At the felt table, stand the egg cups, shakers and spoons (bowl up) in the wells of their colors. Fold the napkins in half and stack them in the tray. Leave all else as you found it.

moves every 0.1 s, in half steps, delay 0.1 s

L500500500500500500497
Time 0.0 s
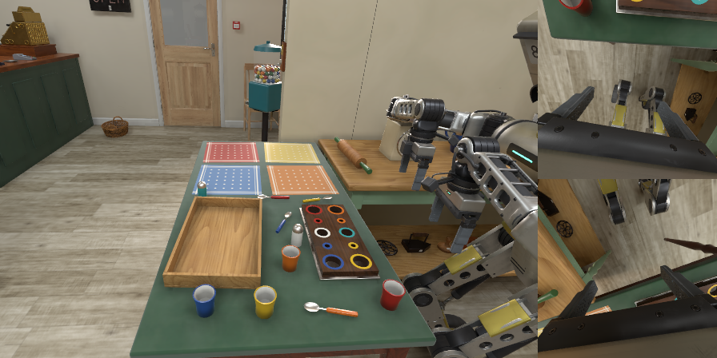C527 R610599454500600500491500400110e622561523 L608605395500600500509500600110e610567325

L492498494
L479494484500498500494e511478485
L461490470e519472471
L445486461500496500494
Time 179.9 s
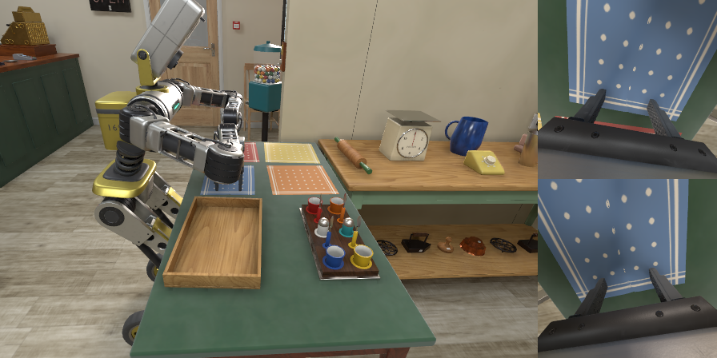C527 R466633487500600500600500506073e473573416 L463633534500600500400500494073e457579606

hold
R500504500500500500495 L500504500500500500496
hold
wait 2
R500504500500500500496 L500504500500500500496
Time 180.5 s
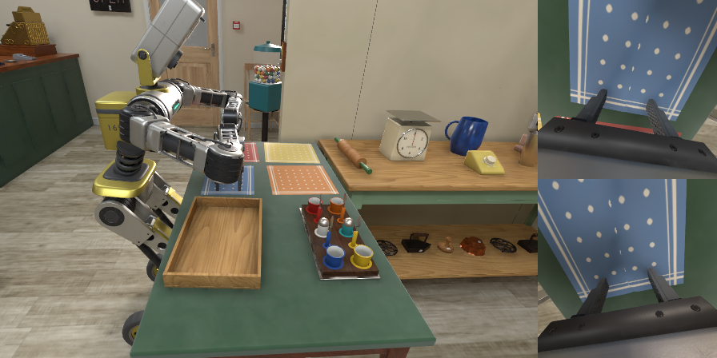C527 R466633487500600500600500506068e473573415 L463633534500600500400500494069e457579606

hold
hold
hold
R500504500500500500496 L500504500500500500496
hold
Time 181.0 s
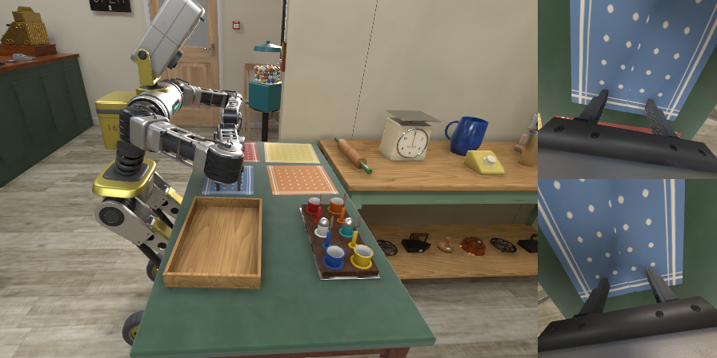C527 R466633487500600500600500506061e473573415 L463633534500600500400500494061e457579606

hold
hold
R500506500500500500496 L500504500500500500495
R500504500
hold
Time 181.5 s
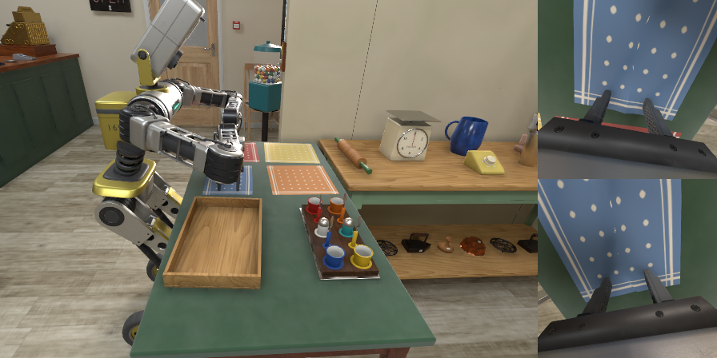C527 R466633487500600500600500506057e473573415 L463633534500600500400500494057e457579606

hold
R500504500500500500496 L500502500500500500497
L500504500500500500497
hold
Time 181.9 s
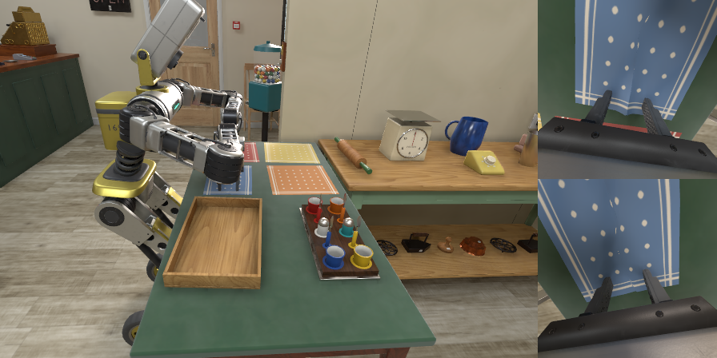C527 R466633487500600500600500506053e473573415 L463633534500600500400500494054e457579606

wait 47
R500506500500500500496 L500504500500500500495
hold
R501504498
hold
R500504500500500500496 L500504500500500500496
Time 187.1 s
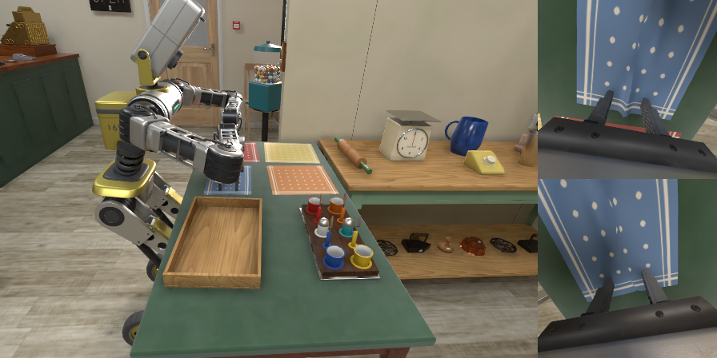C527 R466633487500600500600500506049e473573415 L463633534500600500400500494049e457579606

hold
hold
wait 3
R500504500500500500494 L500504500500500500495
hold
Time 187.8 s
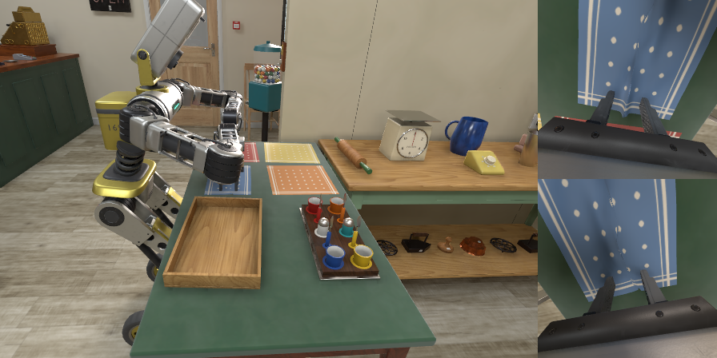C527 R466633487500600500600500506045e473573415 L463633534500600500400500494045e457579606

hold
hold
R500506500500500500495 L500504500500500500495
R500504500
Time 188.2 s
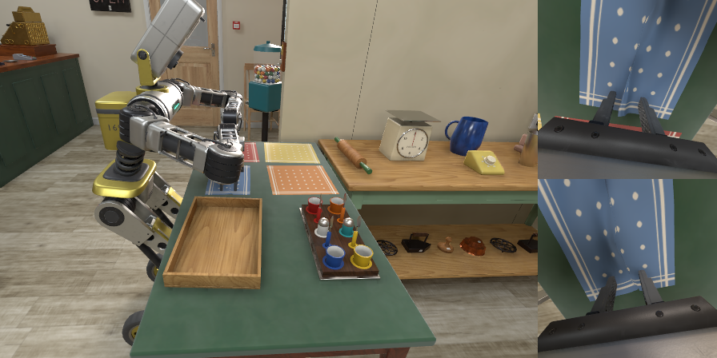C527 R466633487500600500600500506039e473573415 L463633534500600500400500494040e457579606

hold
hold
R500504500500500500495 L502504501500500500495
hold
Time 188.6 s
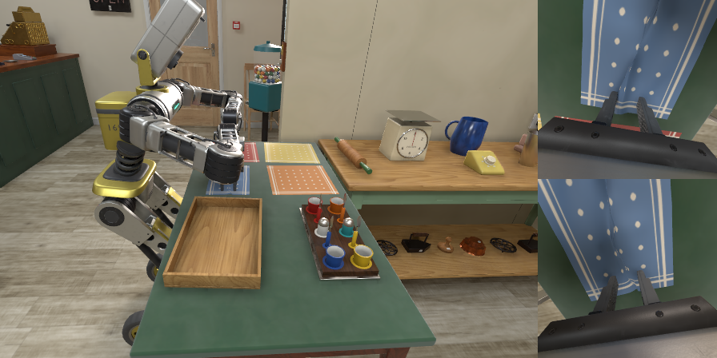C527 R466633487500600500600500506034e473573415 L463633534500600500400500494035e457579606

hold
hold
R500504500500500500495 L499504502500500500495
hold
hold
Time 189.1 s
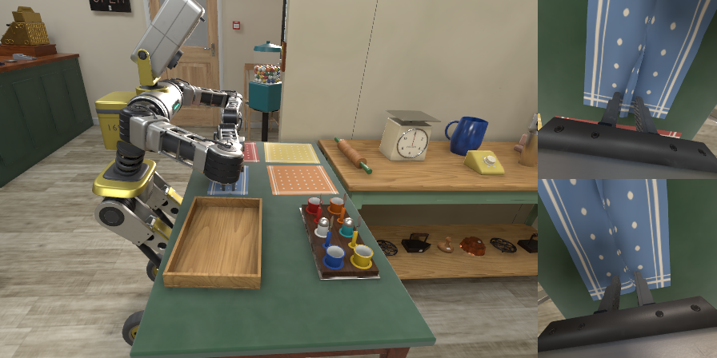C527 R466633487500600500600500506025e473573415 L463633534500600500400500494025e457579606

L500504500
R500506500500500500495 L500504500500500500495
hold
R500504500
